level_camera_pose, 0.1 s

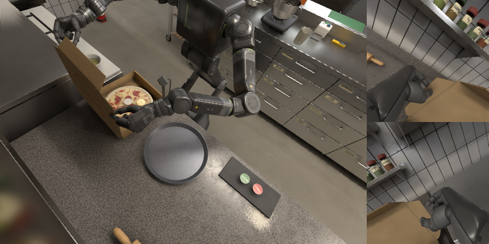R -403 470 621, 17 35 -92, -96 -15 -23, 20, tips 15 23 125, 15 71 126, 6 43 74, -9 40 66, -21 39 59. L -170 502 318, -91 29 28, 29 1 96, 0, tips 15 -41 124, 17 -52 125, 6 -45 63, -10 -42 56, -22 -42 51. Base. Camera 765, 10 85 52, 99 -12 0
R399617405517535408404485477020t500500500i500500500m500500500r500500500l500500500 L457625329409529528529501596000t500500500i500500500m500500500r500500500l500500500 B500500500

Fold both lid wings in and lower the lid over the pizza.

R395620403526530408404499473019 L457625330408529528529501596000t506471486i506528484r500501501
